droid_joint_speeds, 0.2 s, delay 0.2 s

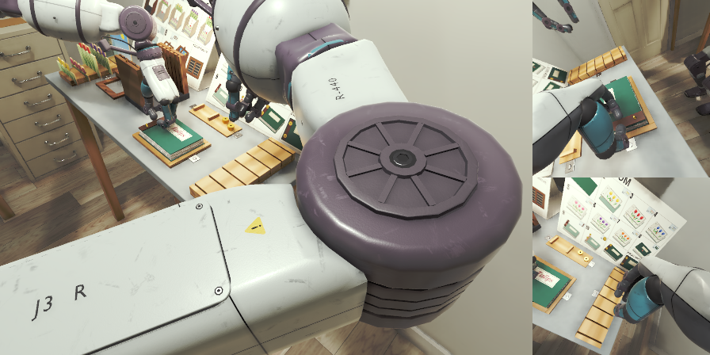R joints 140 27 -93 100 88 -84 66, 720 43 191, -34 -4 -94, 93 13 -34, 14, tips 21 40 153, 34 75 154, 10 75 155. L joints 139 69 -112 105 120 -64 -48, 640 327 31, -17 10 -98, -21 97 13, 5, tips 24 -39 134, 27 -71 135, 9 -56 79. Torso joints 296. Base. Camera 369 -446 578, 48 54 -69, 78 -62 6

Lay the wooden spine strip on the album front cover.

[0.00, 0.00, 0.00, 0.00, 0.00, 0.00, 0.00, 0.88, 0.000, 0.000, 0.000, 0.000, 0.000, 0.000, 0.000, 0.000, 0.000, 0.00, 0.00, 0.00, 0.00, 0.00, 0.00, 0.00, 0.95, 0.000, 0.000, 0.000, -0.006, -0.005, 0.000, 0.000, 0.000, 0.000, 0.000, 0.000, 0.000, 0.00]
